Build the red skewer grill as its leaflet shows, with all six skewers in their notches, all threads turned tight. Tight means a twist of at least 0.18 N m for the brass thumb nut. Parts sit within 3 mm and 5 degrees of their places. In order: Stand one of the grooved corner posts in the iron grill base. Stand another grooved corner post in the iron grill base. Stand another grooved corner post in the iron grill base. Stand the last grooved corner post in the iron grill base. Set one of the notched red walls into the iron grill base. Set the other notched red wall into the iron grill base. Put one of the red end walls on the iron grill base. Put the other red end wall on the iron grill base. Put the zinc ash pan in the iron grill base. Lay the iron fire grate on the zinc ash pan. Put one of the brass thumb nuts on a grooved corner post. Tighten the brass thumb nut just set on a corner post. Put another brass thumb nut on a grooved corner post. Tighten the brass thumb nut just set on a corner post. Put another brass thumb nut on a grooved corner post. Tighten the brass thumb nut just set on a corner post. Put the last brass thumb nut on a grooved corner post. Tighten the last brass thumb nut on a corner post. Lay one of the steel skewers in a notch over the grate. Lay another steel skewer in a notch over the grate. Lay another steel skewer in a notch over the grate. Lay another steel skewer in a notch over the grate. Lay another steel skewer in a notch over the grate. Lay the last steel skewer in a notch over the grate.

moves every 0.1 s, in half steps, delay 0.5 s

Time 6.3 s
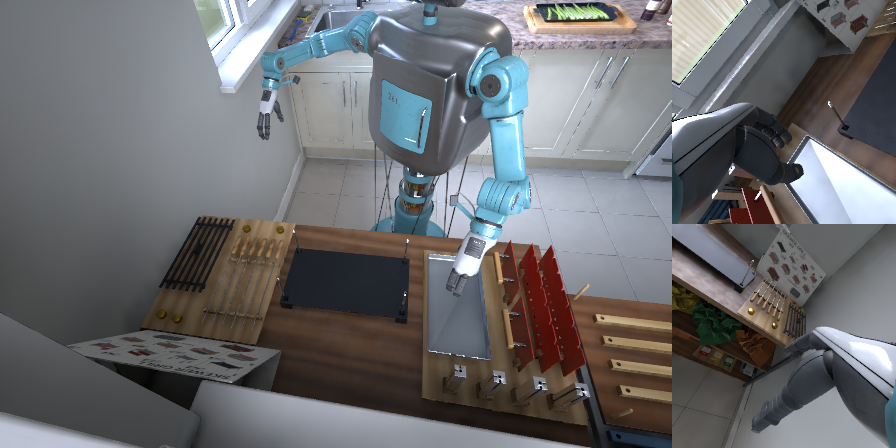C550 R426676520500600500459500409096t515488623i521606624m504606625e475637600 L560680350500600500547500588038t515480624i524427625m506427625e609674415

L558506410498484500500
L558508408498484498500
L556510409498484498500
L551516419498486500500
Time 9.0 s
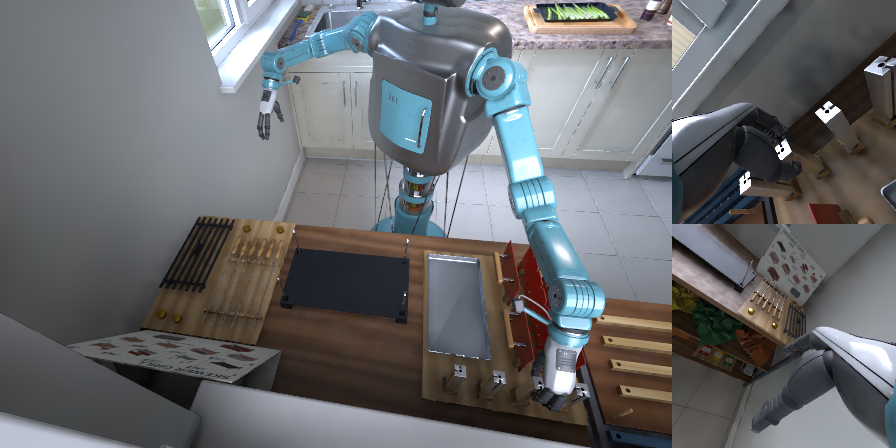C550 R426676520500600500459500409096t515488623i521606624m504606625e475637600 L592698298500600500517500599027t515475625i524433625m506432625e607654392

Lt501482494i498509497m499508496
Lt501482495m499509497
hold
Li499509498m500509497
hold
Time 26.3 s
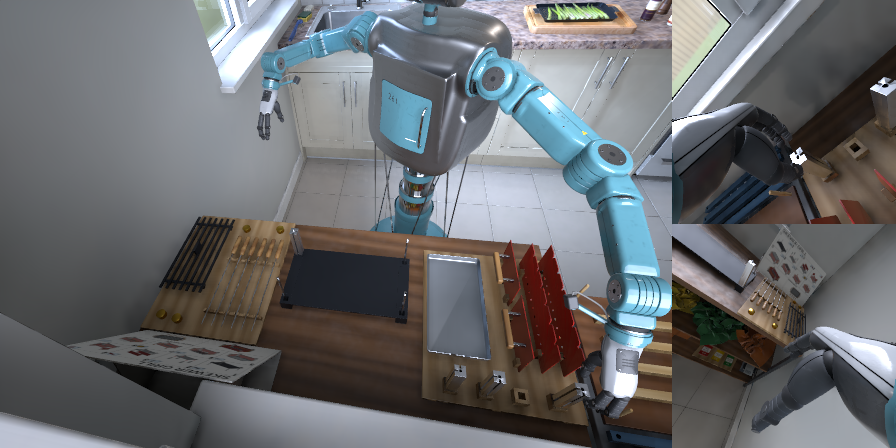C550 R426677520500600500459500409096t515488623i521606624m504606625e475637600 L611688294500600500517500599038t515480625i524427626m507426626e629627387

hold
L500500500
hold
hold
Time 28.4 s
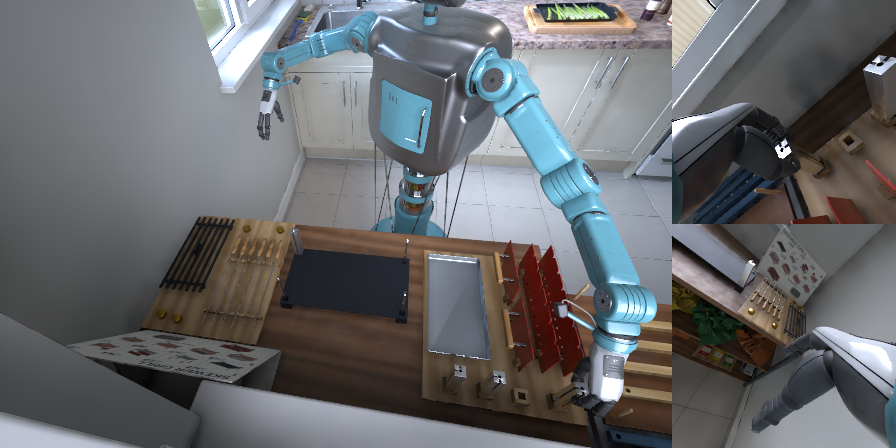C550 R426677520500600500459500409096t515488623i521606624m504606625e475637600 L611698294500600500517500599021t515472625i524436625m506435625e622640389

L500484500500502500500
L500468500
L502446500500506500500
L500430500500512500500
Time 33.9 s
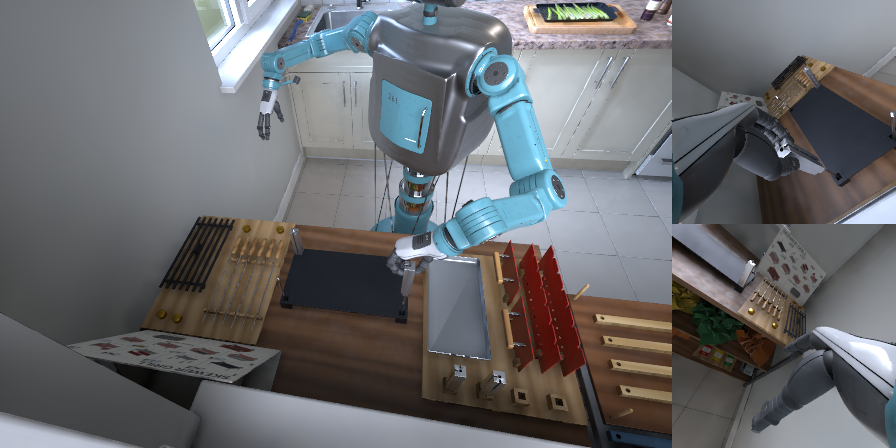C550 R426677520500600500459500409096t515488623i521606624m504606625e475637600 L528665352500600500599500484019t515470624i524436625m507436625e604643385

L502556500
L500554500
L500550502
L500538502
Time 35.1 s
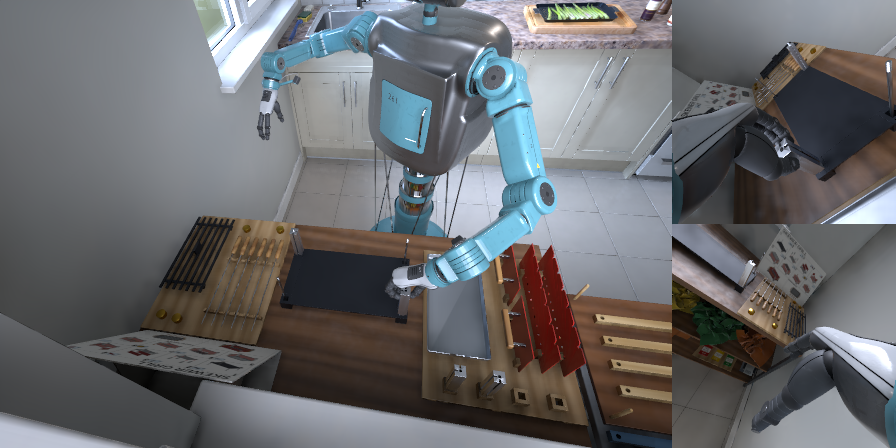C550 R426677520500600500459500409096t515488623i521606624m504606625e475637600 L528694352499600500599500484019t515470624i524436625m507436625e605653391

L500504500
hold
Lt501491498i499505499m499505498
L500502500t500500501i500500501m500501500
Lt500501500i500499500m500499500
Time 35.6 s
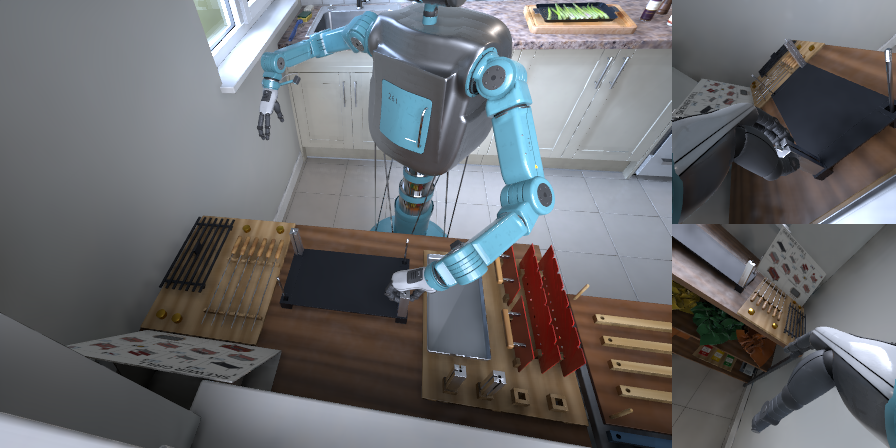C550 R426677520500600500459500409096t515488623i521606624m504606625e475637600 L528698352499600500599501484019t515470624i524436626m506436625e604654392

Lt500501500i500498500m500498500
L500496500t500501499i500498499m500497500
L500484500t500502500i500497500m500497500
L500468500t500508500i500492500m500493500
L500454500i500493500
L500446500
L500442498i500499500
L500448500t501500500
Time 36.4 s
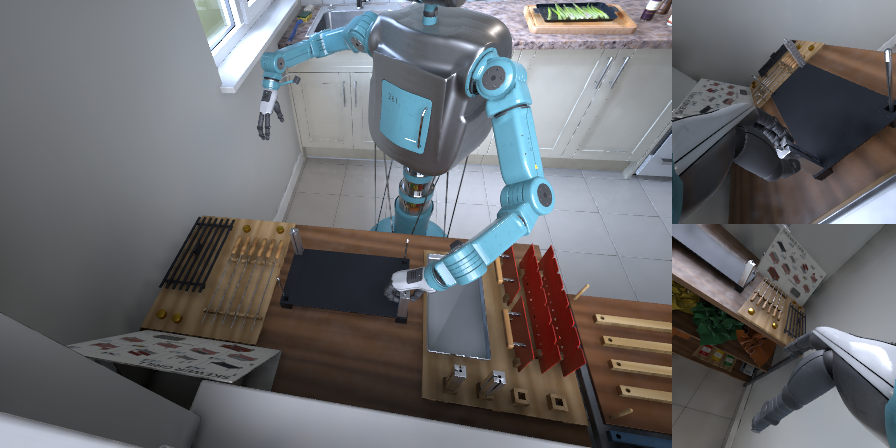C550 R426677520500600500459500409096t515488623i521606624m504606625e475637600 L529698352500600500599500484024t515472625i524434626m507434626e604654392

L500462500
L500478500
hold
hold
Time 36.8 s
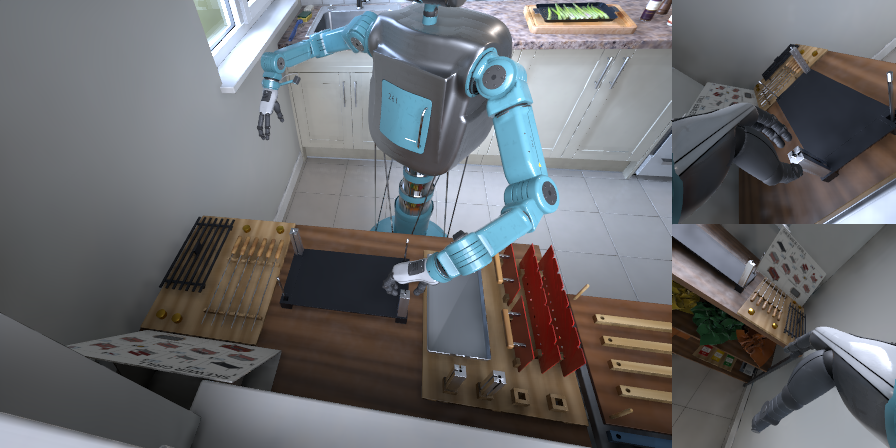C550 R426677520500600500459500409096t515488623i521606624m504606625e475637600 L529688352500600499599500484038t515480625i524427625m507427626e605652390

L500500500
hold
B501499501
B507495505
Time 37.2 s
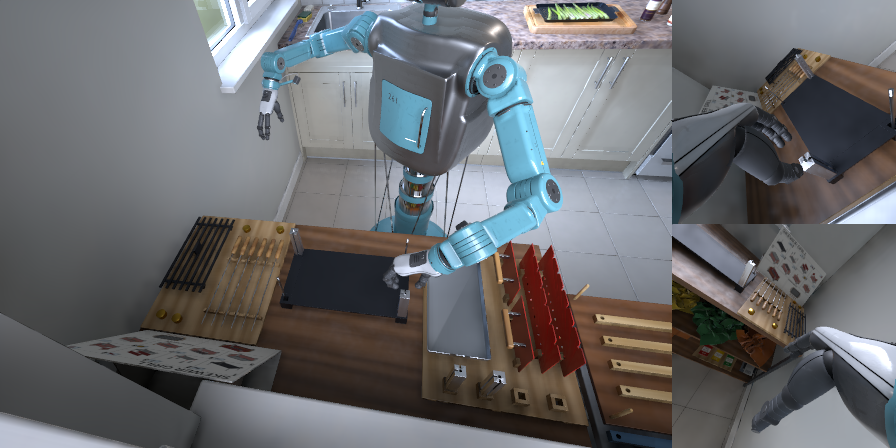C550 R426677520500600500459500409096t515488623i521606624m504606625e475637600 L528681352499600500599500484038t515479625i524427626m507427626e605649388

B519488514
B531480523
B541474529
B546472533
B546472533
B542474530
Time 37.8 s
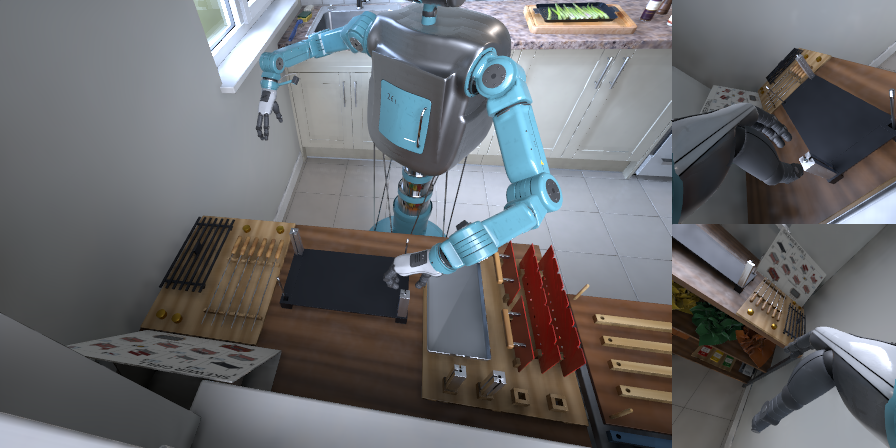C550 R424676518500600500460500408096t515488623i521606624m504606625e473637600 L528680351499600500599501485038t515479625i524427626m507427626e604649388

B533479524
B521487516
B508495507
hold
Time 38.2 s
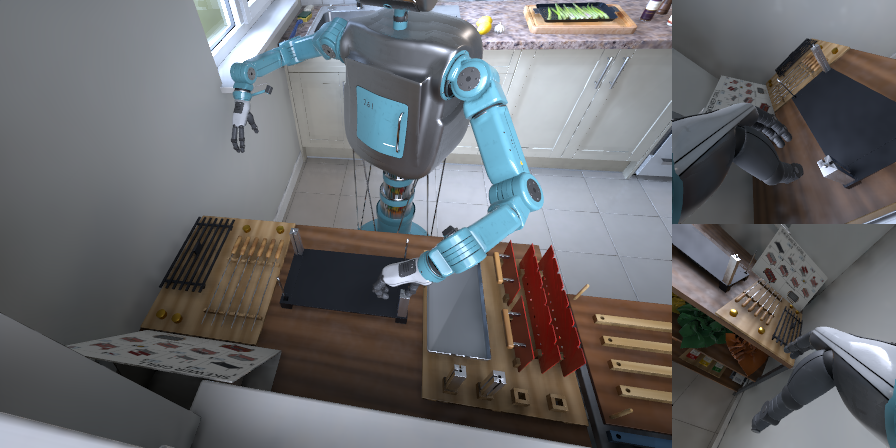C550 R405677504500600500467500405096t515488623i521606624m504606625e446637588 L522680346499600500600501493038t515479625i524427626m507427626e595649389

hold
hold
hold
hold
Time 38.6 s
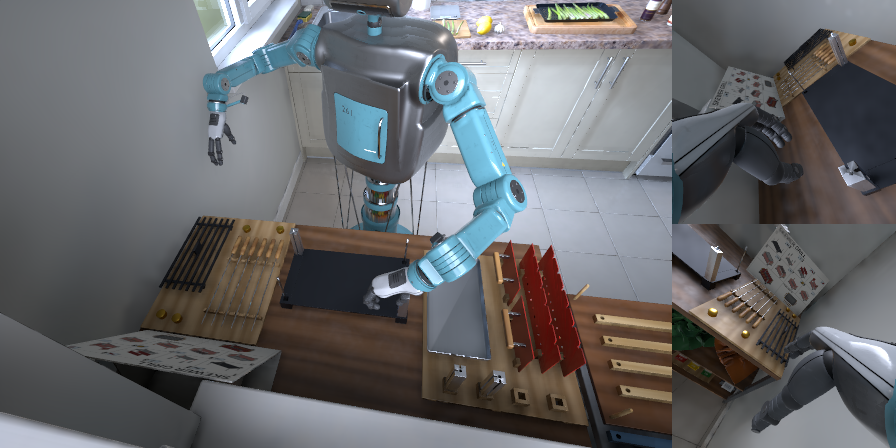C550 R387677488500600501475501403096t515488623i521606624m504606625e422637576 L516681340500600500600500500038t515479625i524427626m507427626e586649389

hold
hold
hold
hold
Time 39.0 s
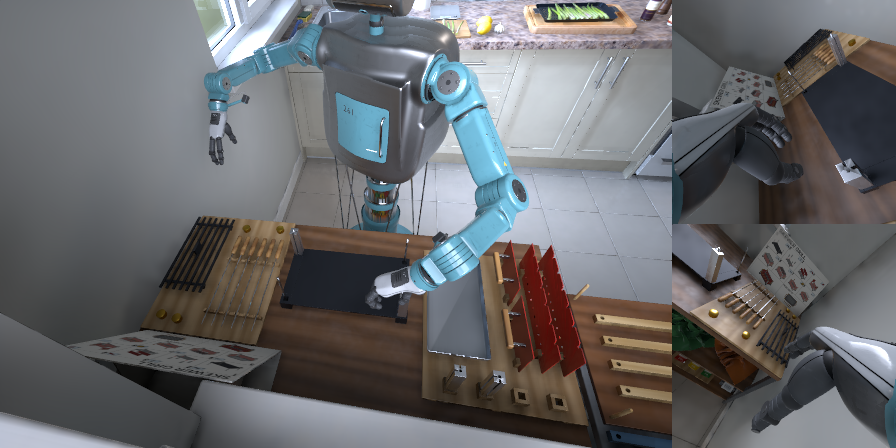C550 R388677488500600500475500403096t515488623i521606624m504606625e423637576 L517680340500600500600500500038t515479625i524427626m507427626e586649389

hold
L505500494500496500500
L511500489500490500500
L520502482500480500500
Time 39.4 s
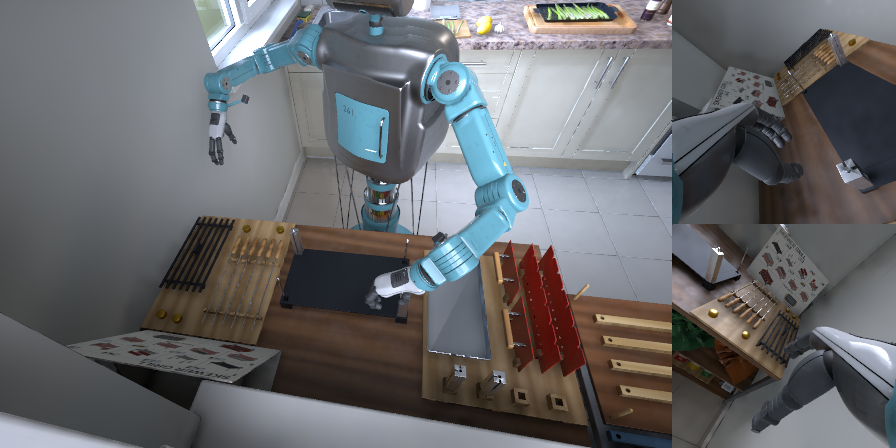C550 R388677488500600500475500403096t515488623i521606624m504606625e422637576 L517680340500600500600500500038t515479625i524427626m507427626e586649389

L527502475500472500500
L531500469500468500500
L536502466500464500500
L536502466500462500500
L536502466500462500500
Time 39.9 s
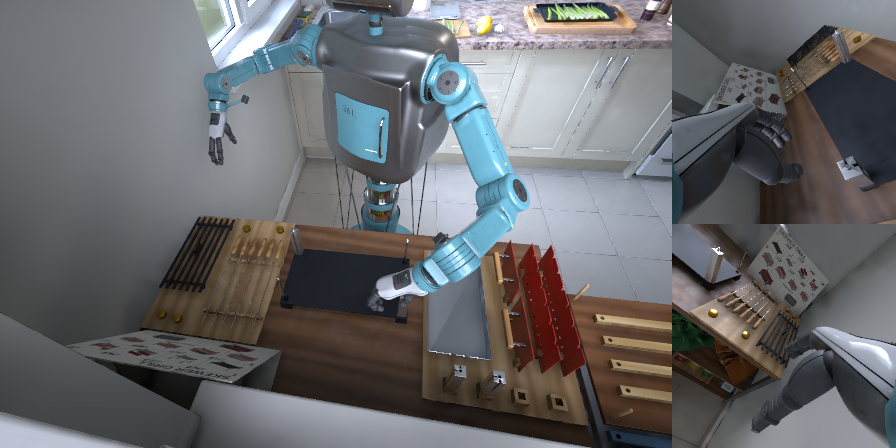C550 R388677488500600500475500403096t515488623i521606624m504606625e422637576 L518681338500600500600500506038t515479625i524427626m507427626e587649389

L536500464498464500500
L536502464498464500500
L536502464500462500500
L538504466500462500500
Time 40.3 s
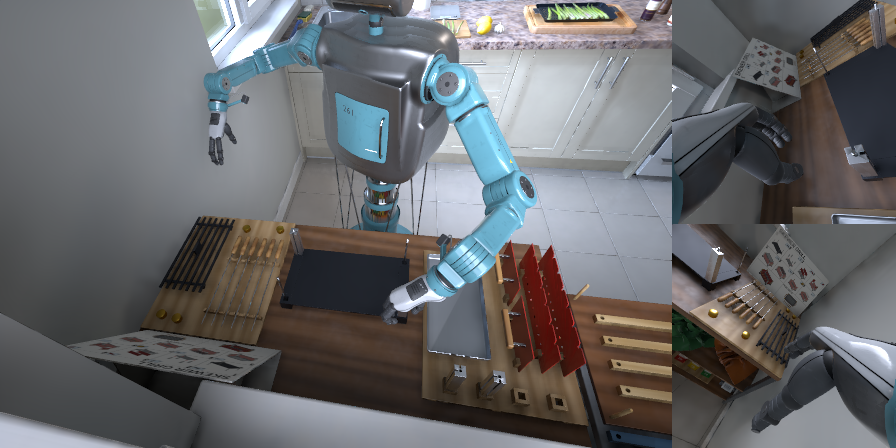C550 R388677488500600500475500403096t515488623i521606624m504606625e422637576 L525681331500600500595500530038t515479625i524427626m507427626e591648390

L538502466500462500500
L536502464500464498500
L536502464500464498500
L536502466498462500500
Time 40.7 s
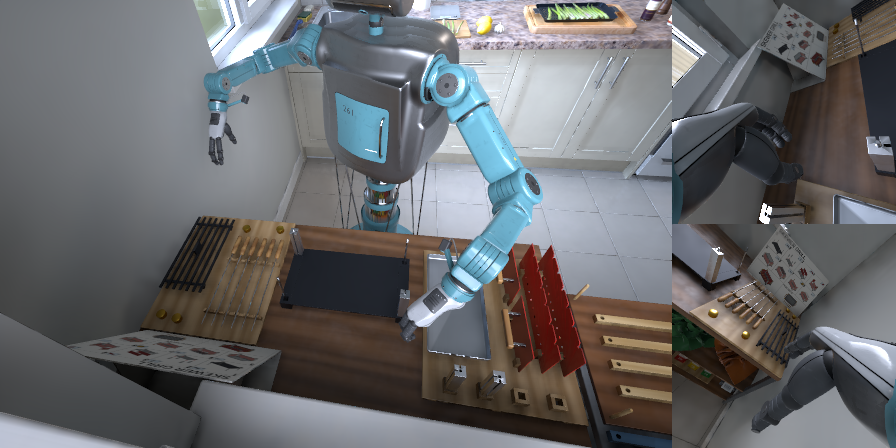C550 R388677488500600500475500403096t515488623i521606624m504606625e422637576 L533681324500600500584501554038t515479625i524427626m507427626e595648392

L536502466498462500500
L534504465500464500500
L531508469500464500500
L529514473500464500500
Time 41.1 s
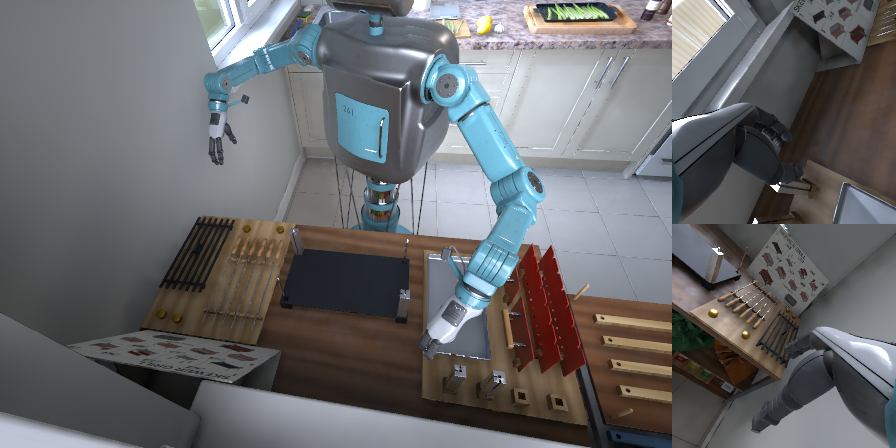C550 R388677488500600500475500403096t515488623i521606624m504606625e422637576 L540682317500600500568500573038t515479625i524427626m507427626e596647392

L522518478500466500500
L514520485500470498500
L507520493498476498500
L502516498498484500500
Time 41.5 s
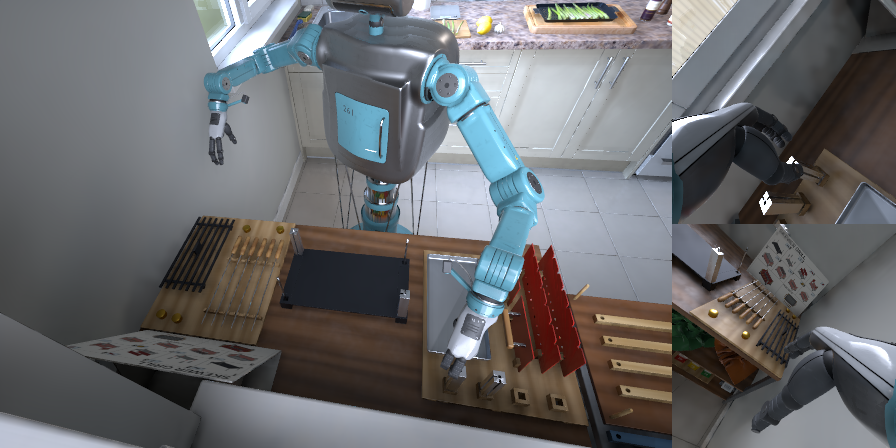C550 R388676488500600500475500403096t515488623i521606624m504606625e422637576 L547682310500600500546500589038t515479625i524427626m507427626e595647391

L500510500
L500504500500498500500
hold
hold
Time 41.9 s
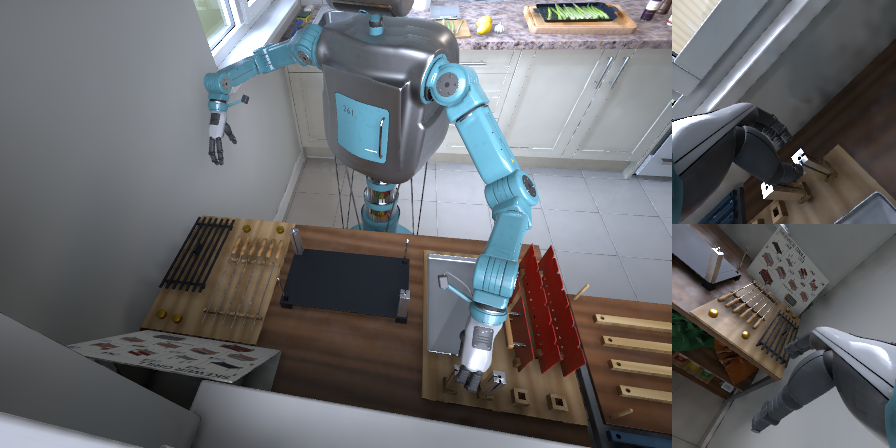C550 R388677488500600500475500403096t515488623i521606624m504606625e422637576 L552686305500600500521500598038t515479625i524427626m507427626e592648391

hold
hold
hold
L500510500500502500500
L500522500
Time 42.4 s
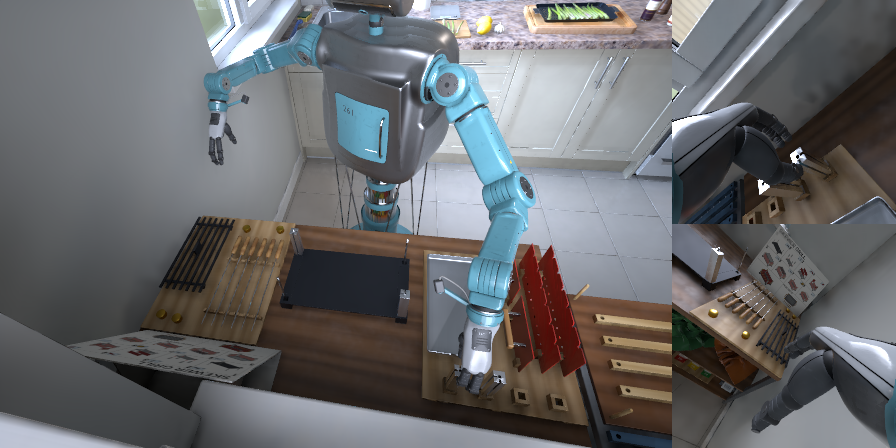C550 R388677488500600500475500403096t515488623i521606624m504606625e422637576 L552688304500600500515500599038t515479625i524427626m507427626e592650391

L500534500500502500500
L500538500500502500500t500496500i500503500m500504500
L500536500t500494500i500506500m500506500
L500528502
L500516502t500495500i500506500m500506500
Lt500495500i500506500m500506500
Lt500495500i500506500m500506500
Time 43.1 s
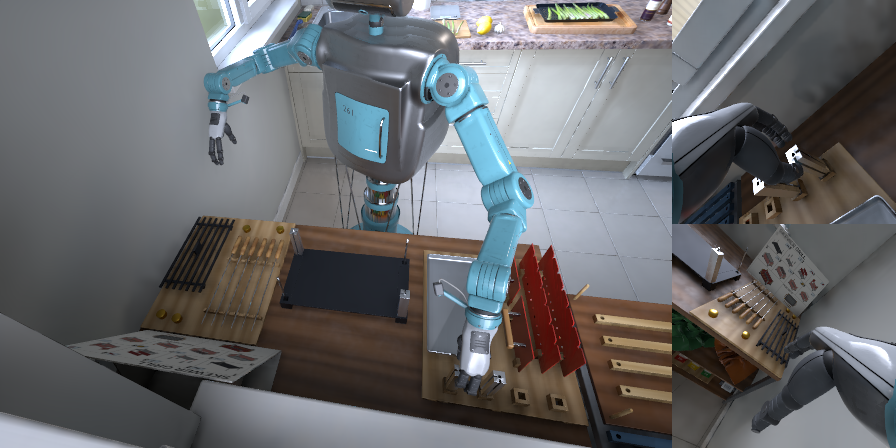C550 R388677488500600500475500403096t515488623i521606624m504606625e422637576 L552692304500600500517500599038t515479625i524427626m507427626e591651392

Lt499500500m500501500
Lt500493498i499503499m500503498
Lt501485496i499506498m499506497
Lt502480493i499508497m499509496
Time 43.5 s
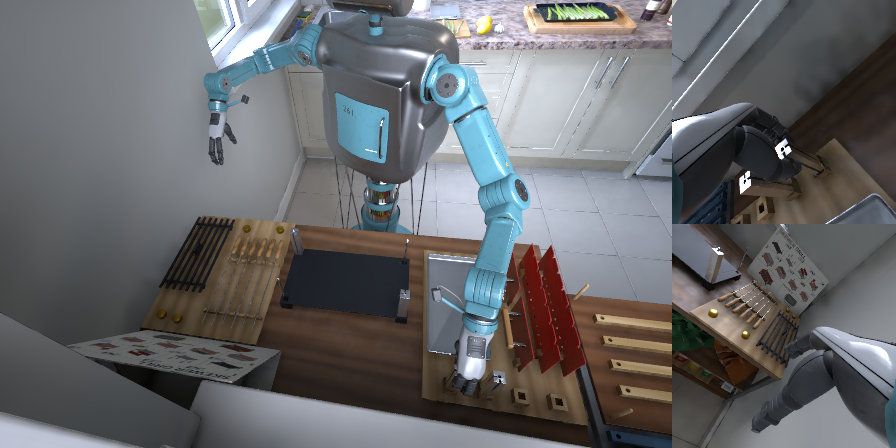C550 R388677488500600500475500403096t515488623i521606624m504606625e422637576 L552698305500600500517500599026t516474625i524433626m507433626e590653393

hold
Lt502481494i498510497m500510496
hold
hold
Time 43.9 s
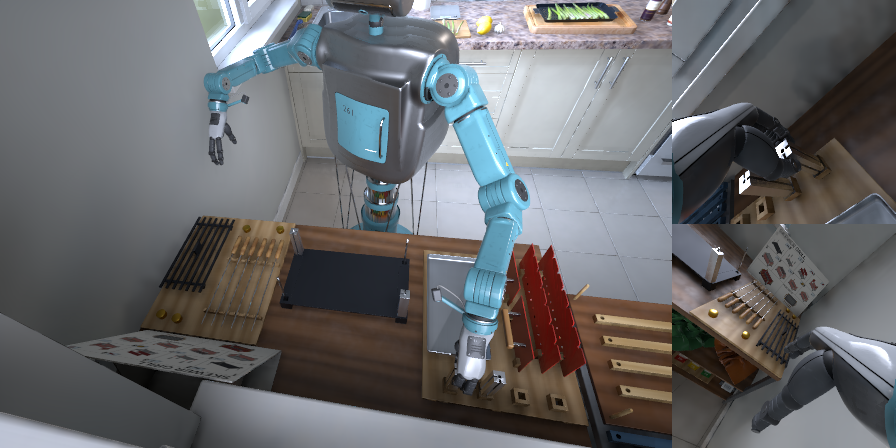C550 R388677488500600500475500403096t515488623i521606624m504606625e422637576 L552698305500600500517500599022t515473625i524437626m507436626e590653393

hold
L500486498
L500468498500502500500
L500448500500504500500
L500434502500508500500
L500418500500516500500
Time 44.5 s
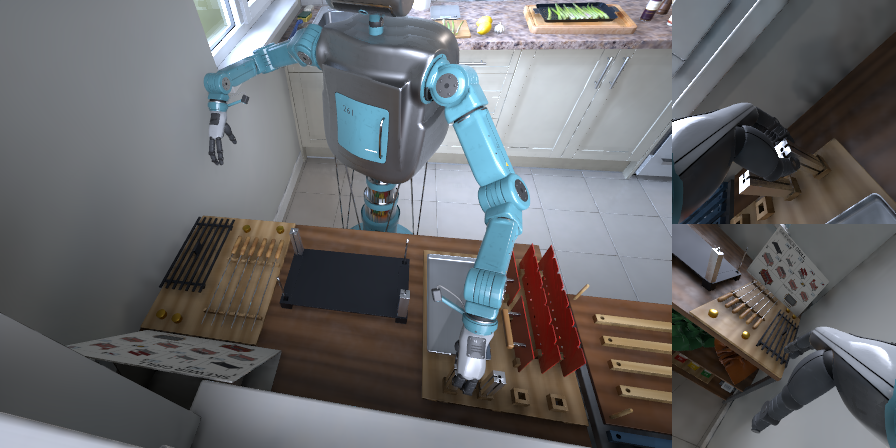C550 R388677488500600500475500403096t515488623i521606624m504606625e422637576 L552698305500600500517500599019t515470624i523437626m507437625e590653393

L500406498500522500500
L498398500500528500500
L491398505502530500500
L472412515502534500500
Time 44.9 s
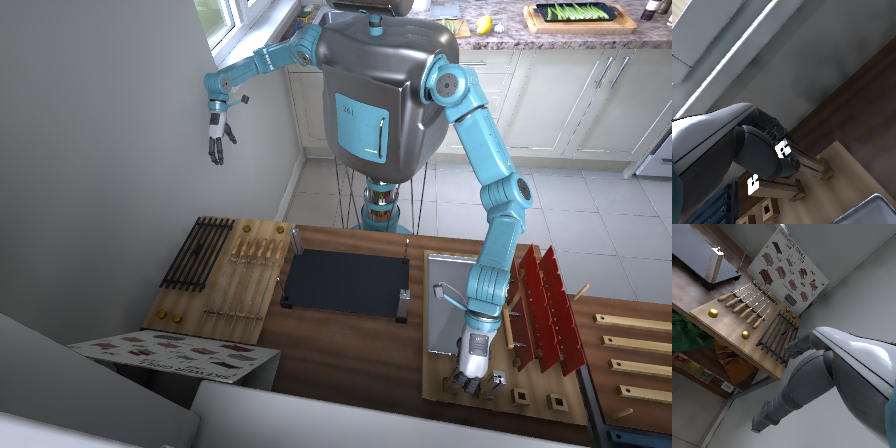C550 R388677488500600500475500403096t515488623i521606624m504606625e422637576 L552692305500600500519500598019t515470624i523437626m507437625e591651392

L451434527500536500500
L427462541500534500500
L412484549500532500500
L404498552502532500500
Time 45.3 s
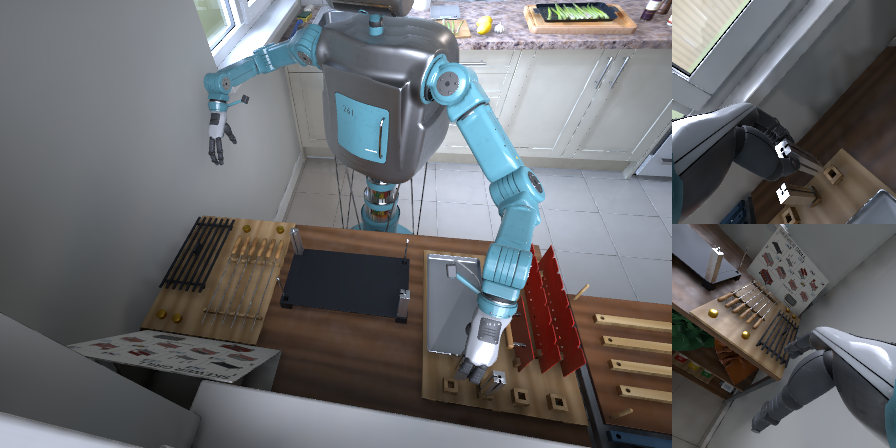C550 R388677488500600500475500403096t515488623i521606624m504606625e422637576 L552676304500600500530500595019t515470624i523437626m507437625e594643389

L404500552500532500500
L406500552500532500500
L406500552502532502500
L404500552502532502500
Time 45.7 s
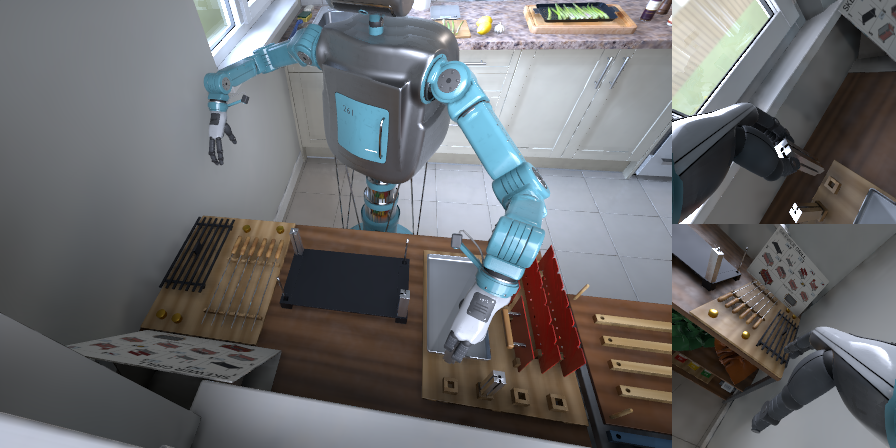C550 R388677488500600500475500403096t515488623i521606624m504606625e422637576 L545660309500600500553500585019t515470624i523437626m507437625e592639385

L404498552500532500500
L404498552500532500500
L406500554500532500500
L406500554500532502500
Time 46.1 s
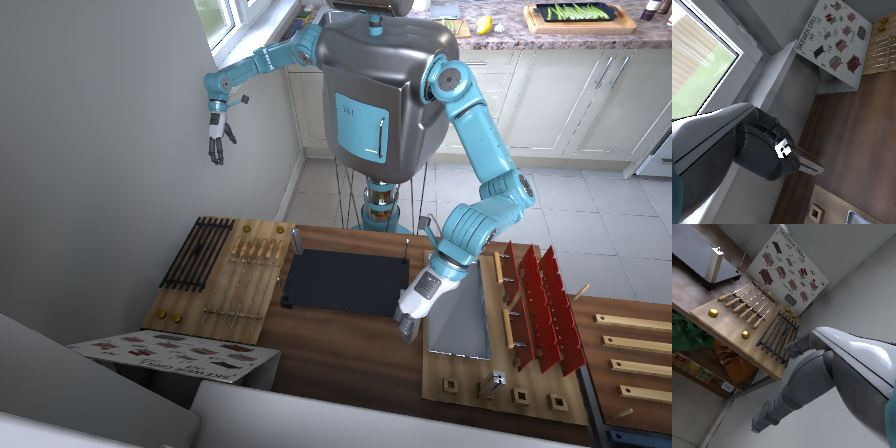C550 R388677488500600500475500403096t515488623i521606624m504606625e422637576 L523659321501600499573500568019t515470624i523437626m507437625e585642384

L406498552500532502500
L404498552502530500500
L404500552502530500500
L406500552500532500500
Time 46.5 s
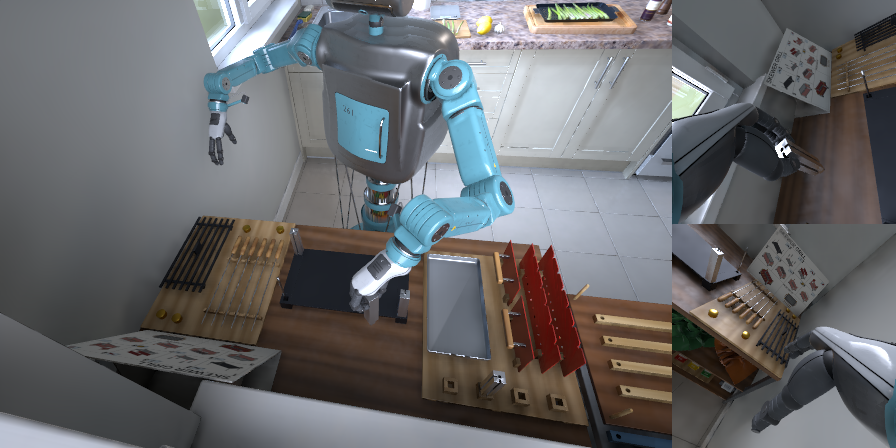C550 R388677488500600500475500403096t515488623i521606624m504606625e422637576 L502659333501600500587500549019t515470624i523437626m507437625e573644382

L406500552500532502500
L406498552500532502500
L406498552500530500500
L414498549500528500500
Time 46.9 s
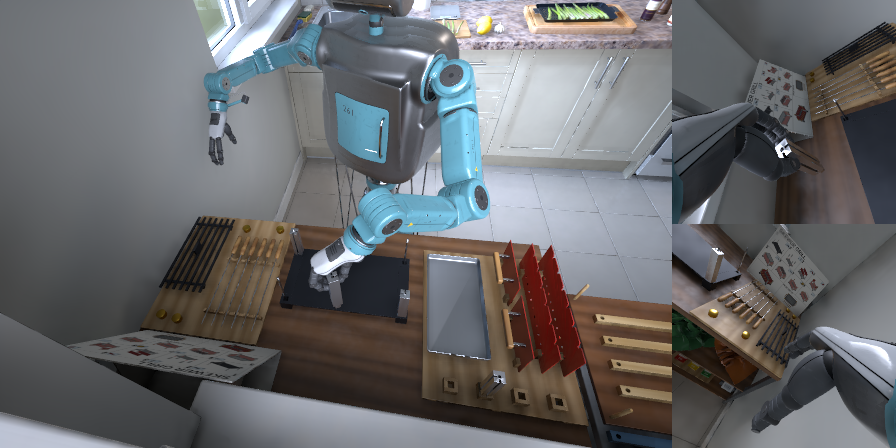C550 R388677488500600500475500403096t515488623i521606624m504606625e422637576 L485659343500600500595500530019t515470624i523437626m507437625e559644382

L425500542500526502500
L444500530500518502500
L464498520500512500500
L483498510
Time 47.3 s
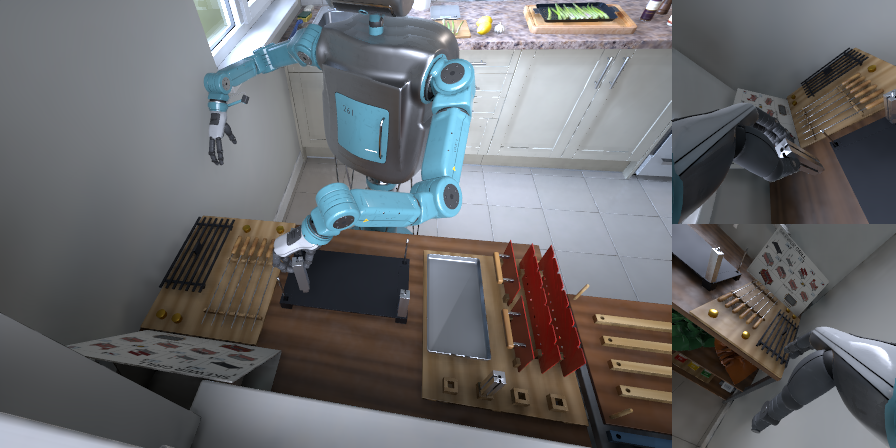C550 R388677488500600500475500403096t515488623i521606624m504606625e422637576 L462659355500600500600500504019t515470624i523437626m507437625e543641384

hold
L500500500500500502500
hold
hold
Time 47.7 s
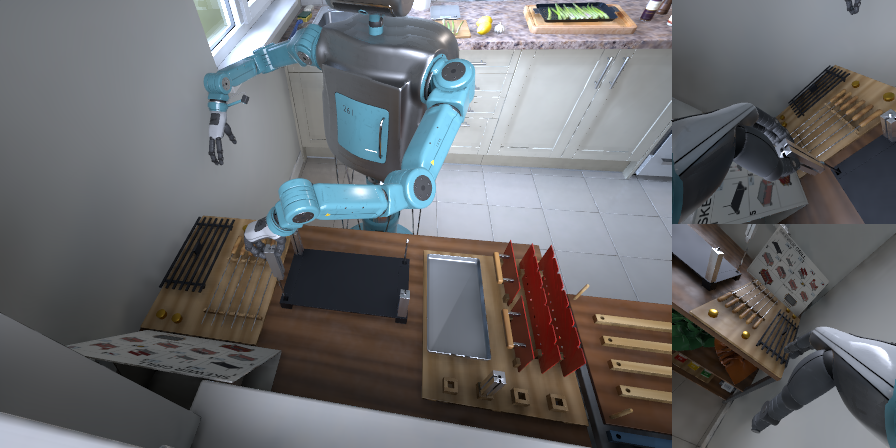C550 R388677488500600500475500403096t515488623i521606624m504606625e422637576 L448659364500600500599500487019t515470624i523437626m507437625e530636388

hold
hold
hold
L500500500
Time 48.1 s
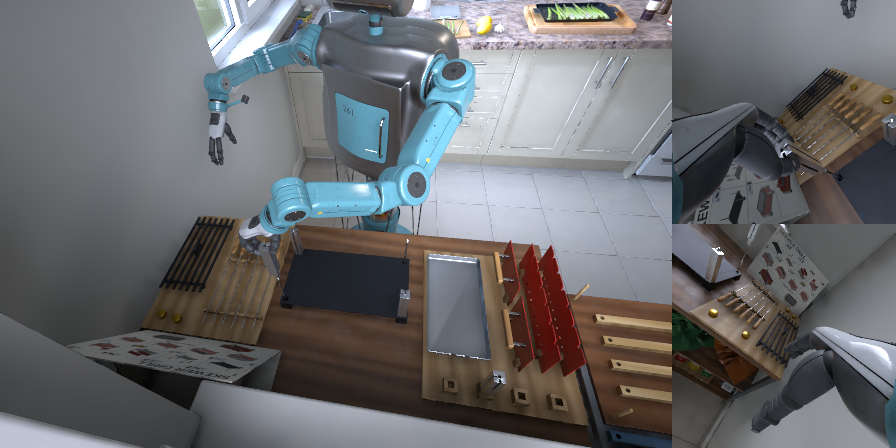C550 R388677488500600500475500403096t515488623i521606624m504606625e422637576 L444659366500600500599500484019t515470624i523437626m507437625e527635388

L500504500500502500500
L500508500
L500510500
L500510500
L500510500
L500508500
L500508500
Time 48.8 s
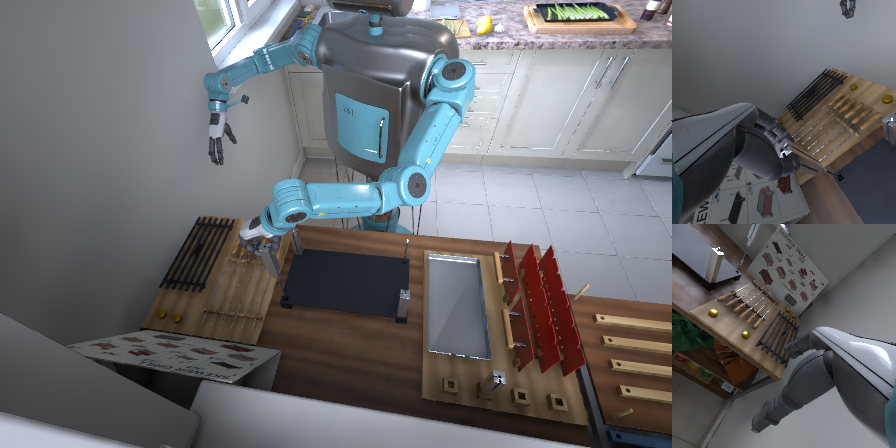C550 R388677488500600500475500403096t515488623i521606624m504606625e422637576 L444660366500600500598500483019t515470624i523437626m507437625e528635388

L500506500
hold
hold
hold
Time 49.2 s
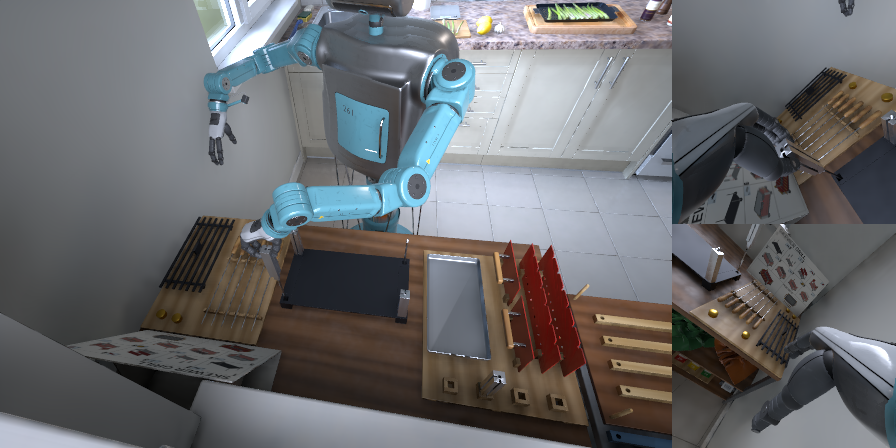C550 R388677488500600500475500403096t515488623i521606624m504606625e422637576 L444662366500600500598500483019t515470624i523437626m507437625e528636389

L502512500
L502528500
L500542500
L500550500
L500554502
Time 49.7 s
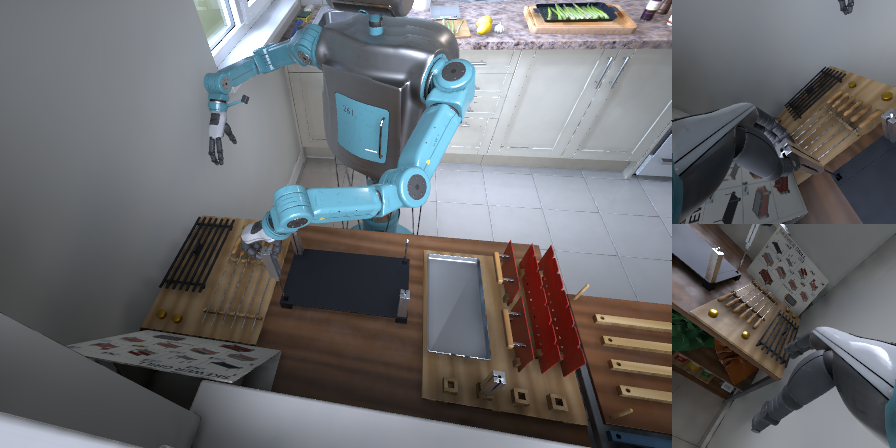C550 R388677488500600500475500403096t515488623i521606624m504606625e422637576 L444663366500600500598500483019t515470624i523437626m507437625e528637389

L500554500
L500556500
L500556500
L500554500
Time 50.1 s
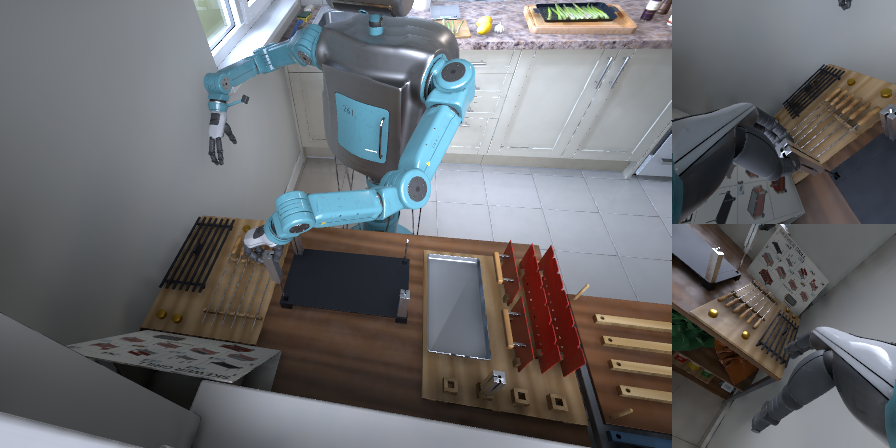C550 R388677488500600500475500403096t515488623i521606624m504606625e422637576 L445669366500600500598500483019t515470624i523437626m507437625e529639390

L500548500
L500538500
L500528500
L500524500
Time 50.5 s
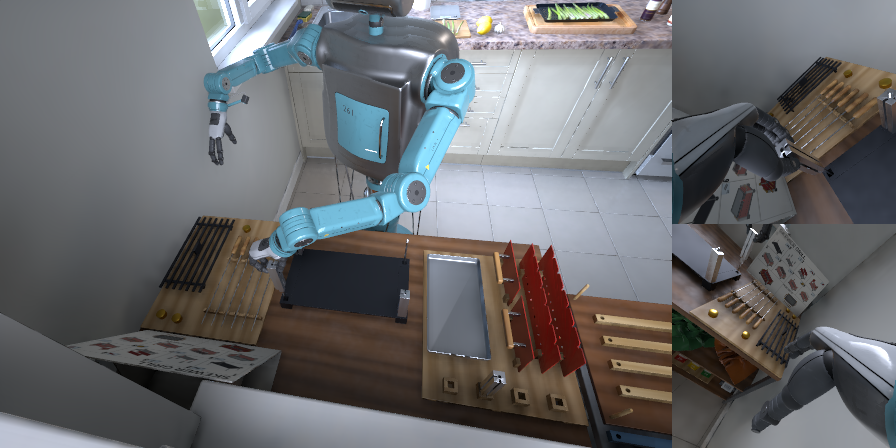C550 R388677488500600500475500403096t515488623i521606624m504606625e422637576 L444681366500600500598500483019t515470624i523437626m507437625e529644392

L500526500
L500524500
L502522500
L500514500
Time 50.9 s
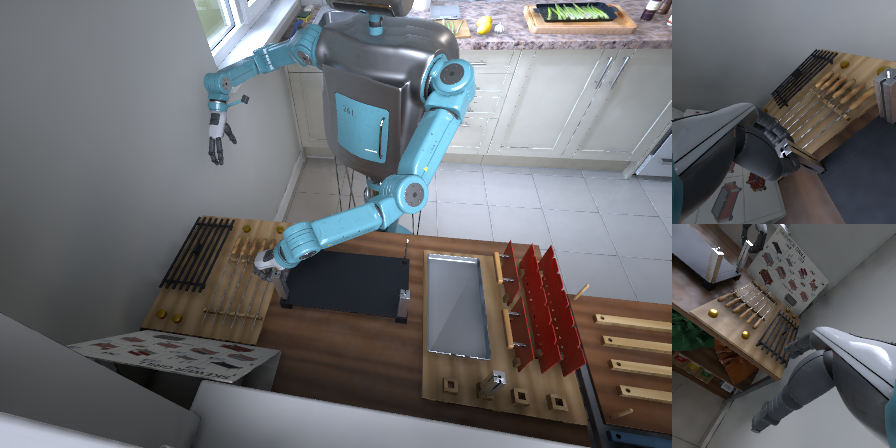C550 R388677488500600500475500403096t515488623i521606624m504606625e422637576 L445691366500600501598500483019t515470624i523437626m507437625e529647394

hold
Lt501482495i499510497m499509497
hold
hold
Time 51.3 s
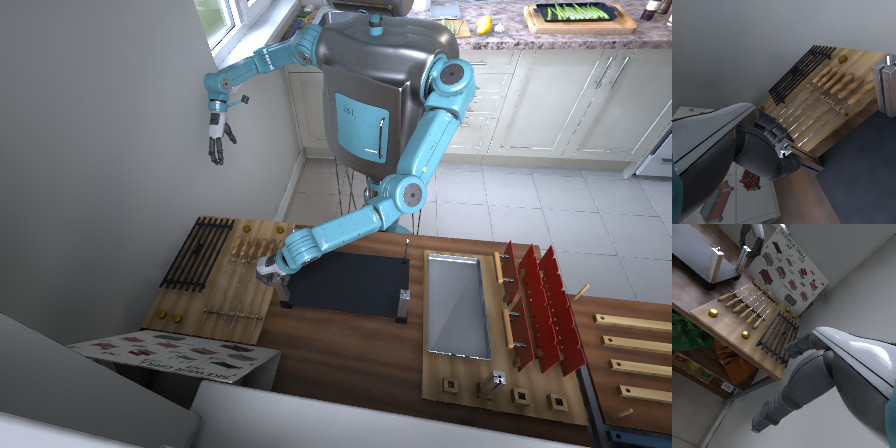C550 R388677488500600500475500403096t515488623i521606624m504606625e422637576 L444696366500600500598500483019t515470624i523437626m507437625e528648395

Lt501491498i499505499m500504499
L502502500t500499500i499500500m501500500
Lt500501500i500499500m500499500
L502500500t500501500i500498500m500498500
L500486500t500502500i500498500m500498500
L500468500t500502500i500497500m500497500
L502440498500494500500t500508499i500492499m500492499
L511426495500486500500t500507500
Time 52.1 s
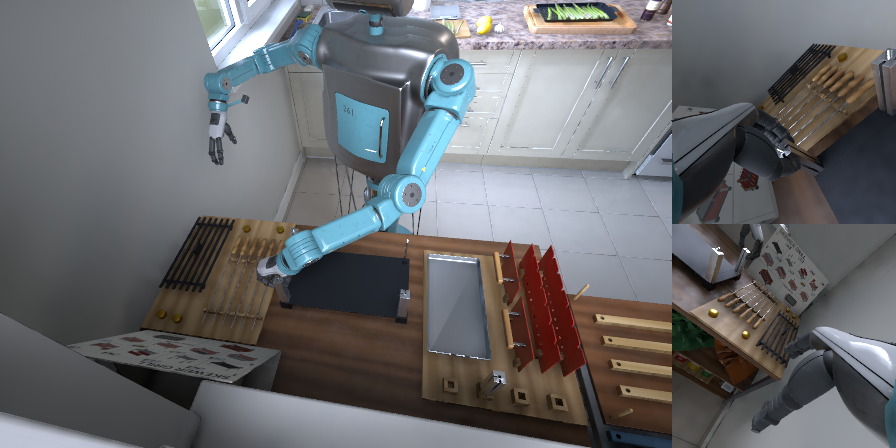C550 R388677488500600500475500403096t515488623i521606624m504606625e422637576 L444698366500600500598501483020t515472625i524437626m507437626e528648396

L540440480500476500500t500504500i500495500
L574468464502468500500t500501500
L596490452502466500500
L602498450500466500500
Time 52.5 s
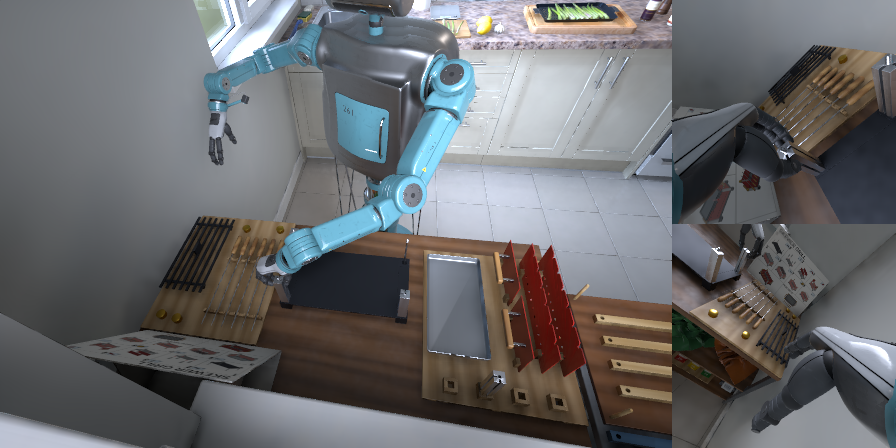C550 R388677488500600500475500403096t515488623i521606624m504606625e422637576 L444695366500600500598500483025t515474625i524434626m507434626e529648395

L602500450500466500500
L602500450500468500500
L604500449500468498500
L602502448500466498500
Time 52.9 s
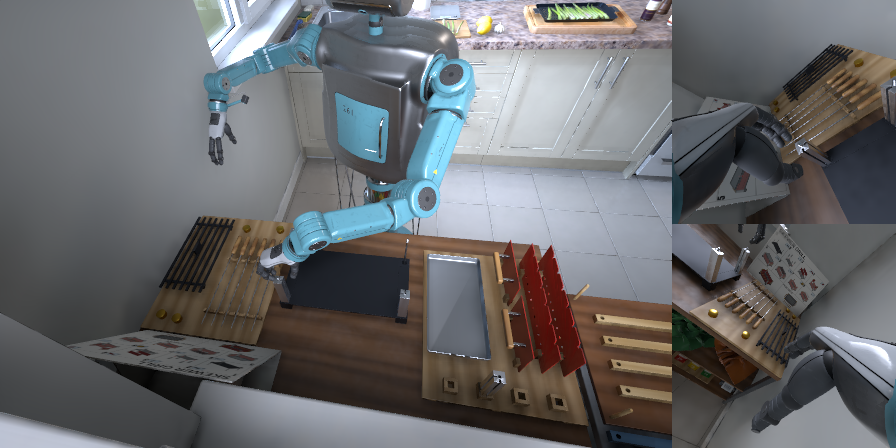C550 R388677488500600500475500403096t515488623i521606624m504606625e422637576 L453683362500600500600500499038t515480624i524427625m507427625e538650391

L602500448500466500500
L602500450500468500500
L602500450500468498500
L602500448500466498500e568486505
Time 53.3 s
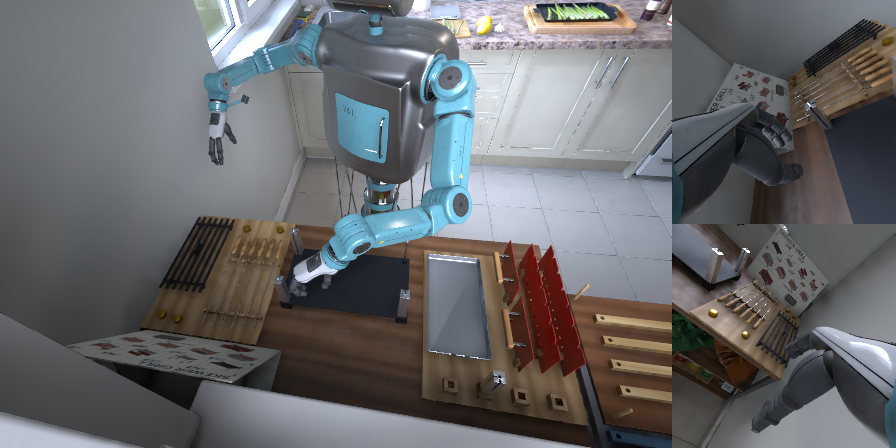C550 R388677488500600500475500403096t515488623i521606624m504606625e422637576 L474682351499600500597501523038t515479624i524427626m507427625e557654389

L602500448500466500500
L602500450500468500500
L602500450500468500500
L602502448500466498500
